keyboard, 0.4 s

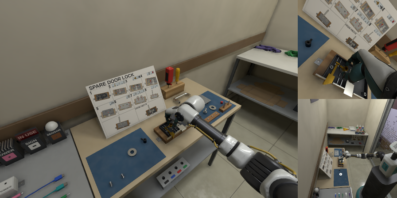R 106 600 549, -1 100 -1, -59 0 81, 13, tips 15 27 124, 16 65 125, 7 45 63, -10 43 56, -22 42 51. Base. Camera 1452, -2 61 79, 100 3 0

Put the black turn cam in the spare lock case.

> r2 index -1 1 0 middle 0 -1 6 ring 0 -1 8 little 0 -3 7
